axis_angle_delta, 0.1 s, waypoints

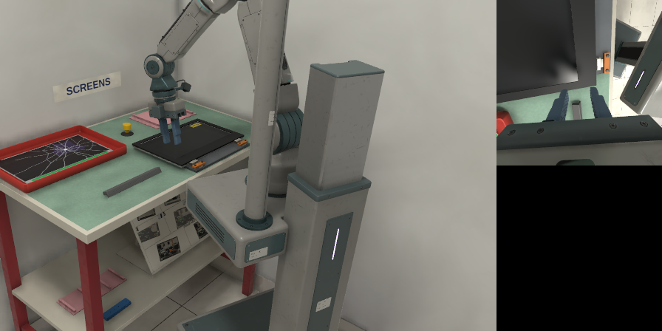R 358 180 83, -21 -9 -97, -89 -39 23, 36. Base. Camera -849 686 669, 75 -49 -45, -51 -86 8

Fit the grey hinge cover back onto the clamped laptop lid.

position: -1.5 8.2 0.8; rotation: -0.40 0.91 -0.01 5.7
base: 0.0 0.0 0.0
